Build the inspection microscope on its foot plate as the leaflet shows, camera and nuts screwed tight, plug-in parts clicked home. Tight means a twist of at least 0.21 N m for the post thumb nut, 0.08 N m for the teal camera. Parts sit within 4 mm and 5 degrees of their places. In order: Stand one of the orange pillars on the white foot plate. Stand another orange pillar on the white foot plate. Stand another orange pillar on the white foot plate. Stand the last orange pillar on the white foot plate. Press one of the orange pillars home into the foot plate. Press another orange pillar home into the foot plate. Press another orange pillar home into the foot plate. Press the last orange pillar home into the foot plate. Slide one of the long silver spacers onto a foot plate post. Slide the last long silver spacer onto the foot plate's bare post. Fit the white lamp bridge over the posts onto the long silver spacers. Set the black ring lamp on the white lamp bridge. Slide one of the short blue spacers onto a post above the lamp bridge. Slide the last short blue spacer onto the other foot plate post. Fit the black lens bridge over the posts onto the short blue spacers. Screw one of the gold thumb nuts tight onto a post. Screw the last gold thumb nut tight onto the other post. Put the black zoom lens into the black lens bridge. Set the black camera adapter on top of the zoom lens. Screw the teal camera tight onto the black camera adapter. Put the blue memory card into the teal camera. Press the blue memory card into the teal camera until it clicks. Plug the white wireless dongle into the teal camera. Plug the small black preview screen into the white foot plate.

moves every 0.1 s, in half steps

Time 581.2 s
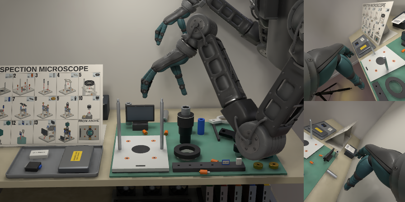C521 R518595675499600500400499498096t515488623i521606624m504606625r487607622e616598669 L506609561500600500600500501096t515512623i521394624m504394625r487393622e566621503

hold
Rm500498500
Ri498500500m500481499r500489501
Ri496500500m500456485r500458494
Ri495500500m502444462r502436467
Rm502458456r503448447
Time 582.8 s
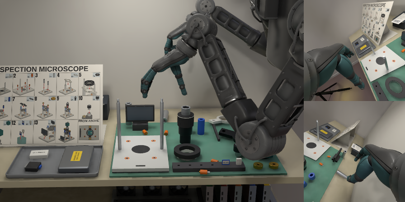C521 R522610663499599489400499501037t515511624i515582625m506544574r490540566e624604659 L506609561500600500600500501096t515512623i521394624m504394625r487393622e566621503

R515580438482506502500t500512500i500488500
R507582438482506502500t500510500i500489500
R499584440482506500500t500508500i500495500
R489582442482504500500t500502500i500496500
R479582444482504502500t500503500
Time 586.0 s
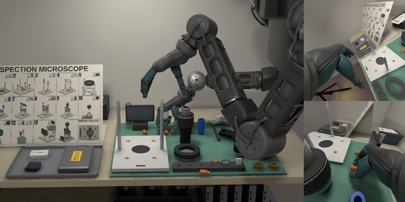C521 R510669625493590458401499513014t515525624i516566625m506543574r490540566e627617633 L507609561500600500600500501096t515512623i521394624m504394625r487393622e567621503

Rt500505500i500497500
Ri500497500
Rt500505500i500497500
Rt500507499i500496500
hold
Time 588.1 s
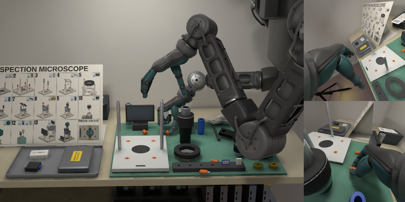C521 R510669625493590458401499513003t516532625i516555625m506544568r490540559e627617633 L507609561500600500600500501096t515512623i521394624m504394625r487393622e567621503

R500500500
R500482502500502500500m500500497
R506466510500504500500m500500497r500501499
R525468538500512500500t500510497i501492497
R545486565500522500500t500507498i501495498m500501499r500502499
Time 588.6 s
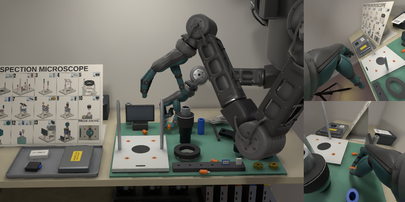C521 R512664628492590458401499517002t516532624i516555625m506544564r490542557e630615633 L506609561500600500600500501096t515512623i521394624m504394625r487393622e567621503

R560496583500530500500m500501501r500501501
R564498589500532500500r500500501e562456507
R564498591500532500500m500500502r500499502e558454511
R562498593500530500500
R562500591500532500500e546460499
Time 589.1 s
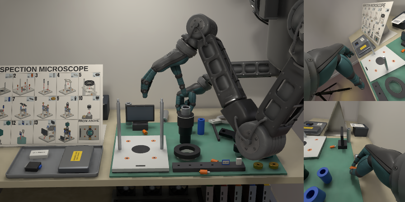C521 R528663652480590462411499545003t515532624i517556625m506545565r490542558e644605633 L507609561500600500600500501096t515512623i521394624m504394625r487393622e566621503

R560502585502530500500e542456507
R551508573502526500500e530468503
R539514555500520500500e516486494
R521522528
R508524512
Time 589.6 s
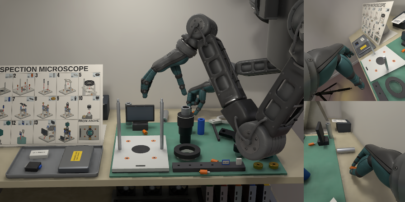C521 R538666666473590466420499560003t515532624i517556625m506545566r490542558e651599633 L507609561500600500600500501096t515512623i521394624m504394625r487393622e566621503

R500518502502500500500
hold
Rt501506499
hold
hold
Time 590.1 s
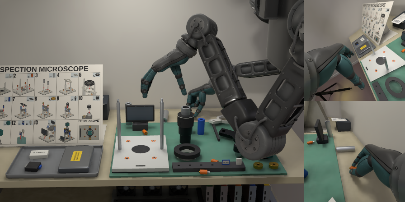C521 R538668667473590466420499560003t516532625i517556625m506545566r490542558e650600633 L506609561500600500600500501096t515512623i521394624m504394625r487393622e566621503

R496488498500494500500
R490478494500488500500
R484482490500476500500
R478492484500468500500
R474498483498462500500
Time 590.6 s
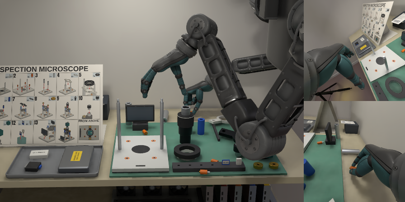C521 R535665664480590462410499544003t516532625i517556625m506545566r490542558e649596642 L507609561500600500600500501096t515512623i521394624m504394625r487393622e566621503

R472498481498460500500
R472500483500460500500
R472500481500460500500
R472498479500460500500
R472498479500460500500
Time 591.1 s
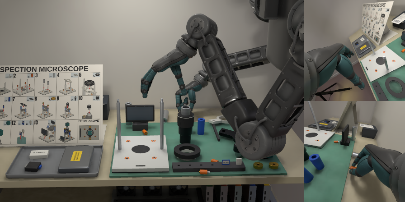C521 R529665659493590458401499514003t516532625i517556625m506545566r490542558e639593658 L506609561500600500600500501096t515512623i521394624m504394625r487393622e566621503

R470498481500460500500
R472500481500460500500
R472498481500460500500
R472498479500460498500
R472498479500460500500
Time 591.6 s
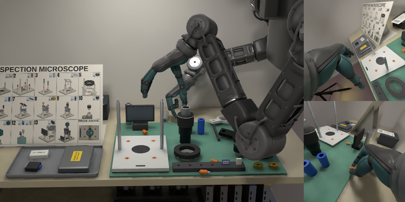C521 R522665654509591459402499478003t516532625i517556625m506545566r490542558e626595668 L507609561500600500600500501096t515512623i521394624m504394625r487393622e566621503

R472498479500460500500
R472500479500460500500
R472500479500460500500
R472498479498460500500
R472500479500462500500
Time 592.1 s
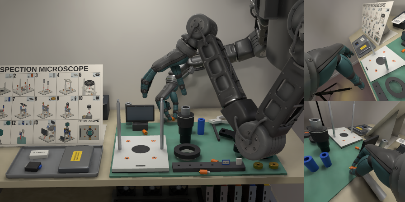C521 R515664648524591465418499442003t516532625i517556625m506545566r490542558e609597673 L506609561500600500600500501096t515512623i521394624m504394625r487393622e566621503

R476506482500468500500
R482512486500474500500
R490522490500484500500
R496526494
R502520498t502507498
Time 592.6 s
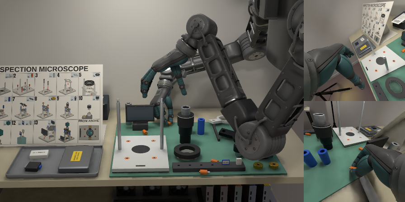C521 R512669646529591470428499430003t516532625i517556625m506545566r490542558e598599673 L506609561500600500600500501096t515512623i521394624m504394625r487393622e566621503

hold
Ri501493498
R500502500t501506498
Rt500504499i500495499
Rt500502500i500498500
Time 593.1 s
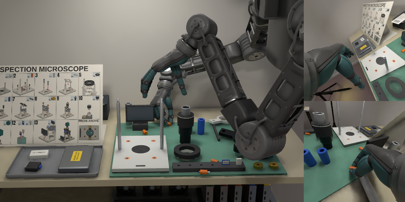C521 R512669646529591469428499430004t517532625i516556626m506545566r490542558e598600672 L506609561500600500600500501096t515512623i521394624m504394625r487393622e566621503

Rt500499500i500501500
Rt500497500i500503500
Rt500495499i500505499
Rt499493499i499510499m500499503r500499503
Rt498493500i498510500m500499504r500499505
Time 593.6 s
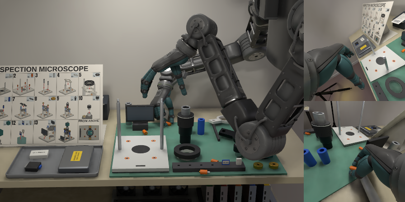C521 R512669646529591470428499430012t517527624i516564625m506544567r490541560e598600672 L506609561500600500600500501096t515512623i521394624m504394625r487393622e566621503

Rt498494500i499506500m500500503r500499505
Rt498496501m500500502r500499505
Rt499503500i500498500m500500505
Rt500509499i501493499m500500503r499500500
R502500498506500506500t500514497i501488497m500500498r500500497
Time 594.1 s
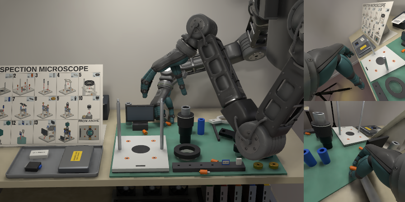C521 R512669646529591470428500430010t516528624i516563625m506544573r490540565e598600672 L506609561500600500600500501096t515512623i521394624m504394625r487393622e566621503

R502498496512500512500t500514497i501489497m500500497
R504498496518500520500t499495501i499506501m500500502r500500502
R504498498522500524500t499491502i499509502m500500502r500500503
R506498496527500525500t499490502i499510502m500500502
R506498496527500525500t499495501i499504501m500500502
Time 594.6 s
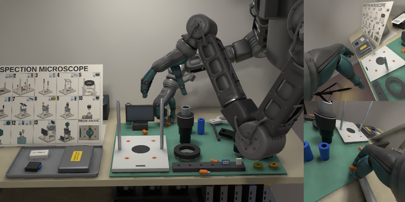C521 R512669646511599488428500430015t515526624i515568625m507544572r490540566e607597673 L506609561500600500600500501096t515512623i521394624m504394625r487393622e566621503

R506500496527500525500i499500500
R504500494527500525500t500501500i500499500
R504500494527500527500
R504500494527500527500i500499500
R506502496527500525500t500501500
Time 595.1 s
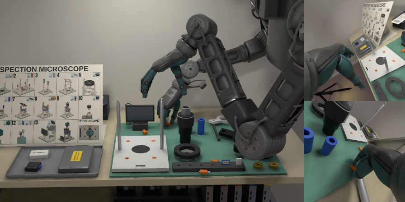C521 R512669645490599509428499430015t515526625i515567626m507544574r490540566e618595672 L506609561500600500600500501096t515512623i521394624m504394625r487393622e566621503

R504502496527500525500
R504502496527500527500
R506502496527500527500
R506502496527500525500
R504502496527500525500
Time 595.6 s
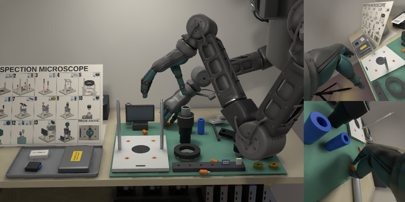C521 R513669645466588533428499430014t515527625i515567626m507544574r490540566e629599662 L507609561500600500600500501096t515512623i521394624m504394625r487393622e566621503

R504504496527500525500
R504502494524500524500
R504502496518500518500
R502502498512500512500
R500502502508500506500
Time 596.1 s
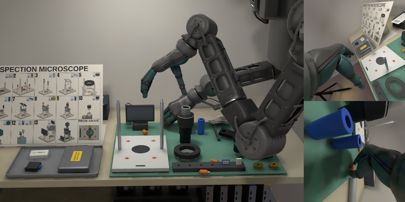C521 R513669645453575547429499430014t515527625i515567626m507544574r490540566e637604648 L506609561500600500600500501096t515512623i521394624m504394625r487393622e566621503

hold
hold
hold
hold
R502504500500496500500t500506500i500495500
R504506500500492500500
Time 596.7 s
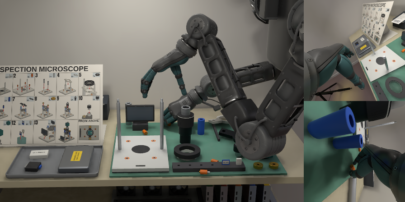C521 R513669645452574547430499429010t515529625i515565626m507544574r490540566e637604647 L506609561500600500600500501096t515512623i521394624m504394625r487393622e566621503

R504506500i500494500
Rt501506500i501494500
R502504498500500500500t500505500i501493500
Rt500505500i501492500
R504506500t500501499i501493499
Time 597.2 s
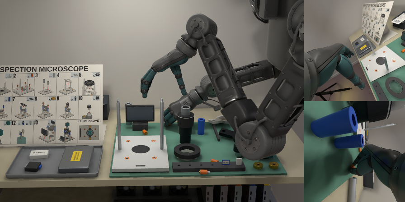C521 R513669645450574546431499427002t515535625i515561627m507544574r490540566e637603650 L506609561500600500600500501096t515512623i521394624m504394625r487393622e566621503

Rt501505498i502491497m500500499
Rt501510496i502487495m500500497r500500497
R504502500t502515496i503484494
R504484500498500498500t502513496m500500497r500500497
R502466498496502496500m500500497r500500497
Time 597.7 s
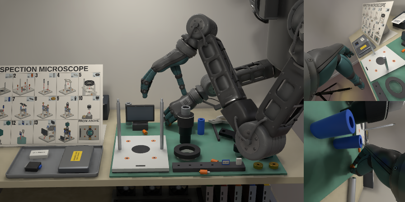C521 R513667644451574545431499427001t515536624i516559626m507544571r490540563e637602650 L507609561500600500600500501096t515512623i521394624m504394625r487393622e566621503

R494464488486506494500t501509497i502489496m500500497
R488476478476510488500t501506498i501492497m500500497r500500497
R483486470468514487500m500500497r500501497
R483490470466514485500m500500497r500501498
R483492470466514485500i501493498r500501499e476522492
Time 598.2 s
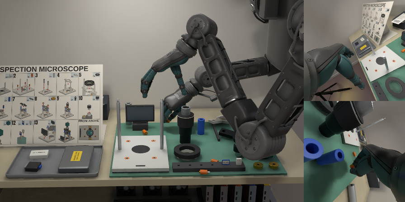C521 R511663638464588530424490436002t515535624i516559626m507544566r490541558e634604652 L506609561500600500600500501096t515512623i521394624m504394625r487393622e566621503

R483490470466514485500e476522490
R485490470466516485500
R485492470466514485500
R485492472466514487500
R483492472466514487500
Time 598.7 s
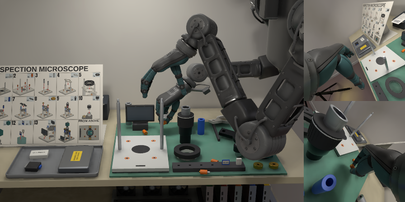C521 R508661629478597505415483450002t515535624i516559626m507544566r490541558e627609650 L506609561500600500600500501096t515512623i521394624m504394625r487393622e567621503

R485492470466514485500
R485492470466514485500
R485494472466514485500
R485494472466514485500
R483494472466514485500
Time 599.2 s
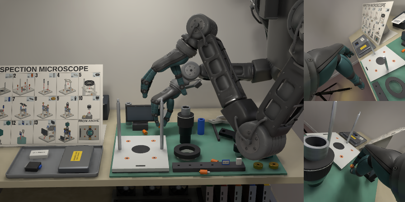C521 R504659621490597477407483467002t515535624i516559626m507544566r490541558e621614647 L506609561500600500600500501096t515512623i521394624m504394625r487393622e567621503

R483494470466516487500
R485494470468516487500e481520472
R487494470468514485500e481520472
R487494472466514485500
R485496472466514485500
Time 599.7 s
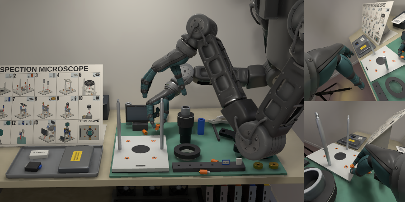C521 R501657613497588453402487482002t515535624i516559626m507544566r490541558e616618641 L506609561500600500600500501096t515512623i521394624m504394625r487393622e567621503

R485496472466514485500
R487496470466514485500
R487496472468514487500
R489498474470514489500
R492510482480510490500
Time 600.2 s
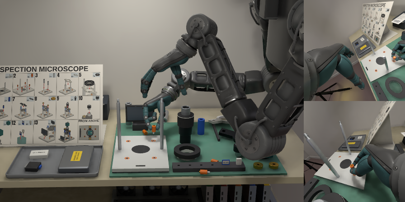C521 R498656605500569428400497498002t515535624i516559626m507544566r490541558e612622635 L506609561500600500600500501096t515512623i521394624m504394625r487393622e566621503

R496522490490504494500
R498520498496502498500
hold
R500502500
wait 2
R502502502
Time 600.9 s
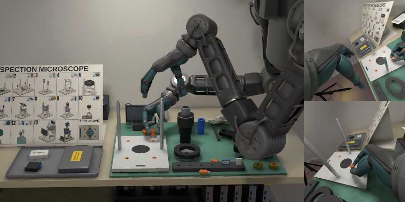C521 R497659604500567426400499499002t515535624i516559626m507544566r490541558e611622633 L506609561500600500600500501096t515512623i521394624m504394625r487393622e566621503

R502504506498500502500
R504508508
R502510506498500502500
R500510502
R498512500
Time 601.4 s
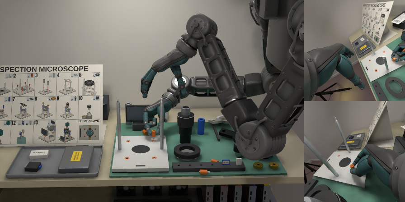C521 R498661605499566425400498499002t515535624i516559626m507544566r490541558e612622633 L507609561500600500600500501096t515512623i521394624m504394625r487393622e567621503

R500512500
R500512500
R500512500
R500510500
hold
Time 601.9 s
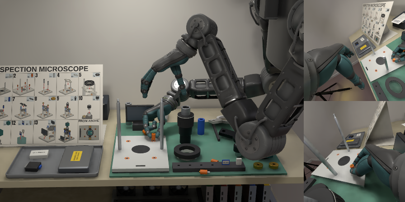C521 R498664605499566425400498499002t515535624i516559626m507544566r490541558e611623632 L506609561500600500600500501096t515512623i521394624m504394625r487393622e566621503

hold
hold
Rt501504499i500496499
Rt500501500i500499500
Rt500498500i500502500
